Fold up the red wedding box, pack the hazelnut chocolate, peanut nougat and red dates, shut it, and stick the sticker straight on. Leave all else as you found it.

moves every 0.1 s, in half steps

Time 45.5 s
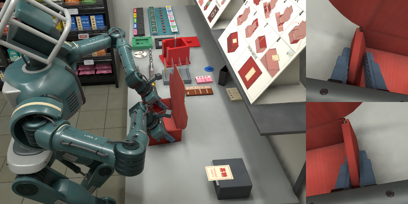C539 R514718457560580509516500401009e478655380 L507715506561578508515498401023e450655572

L498502511504498502490
L498500511504500502490
L501500509504500502490
L502500506504498502491
L501502504504498502492
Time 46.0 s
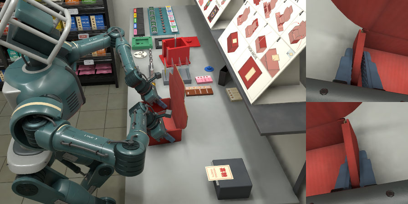C539 R514718457560580510516500401009e478655380 L507715508561578508515498401014e449655573

L502502503504500502493
L501502502504500502494
L502502499503500501495
L502502499501500502495
L502504499501500502497
L502514499
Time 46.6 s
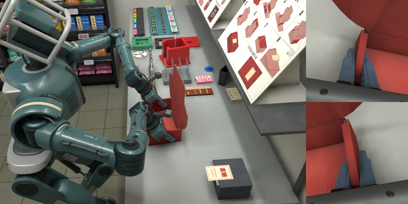C539 R514718457560580509516500401009e478655380 L507715508561579509515500401009e449655573

L502526499
L502538499
L502548499501498502505
L500552500
L500544500
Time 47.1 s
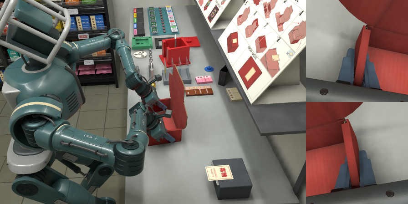C539 R514718457560580509516500401009e478655380 L507718508561579509515500401010e449657572

L501546502
L503546501
L503546501
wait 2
R504508502 L503526501e504508495
R504502502 L503508501e503494498
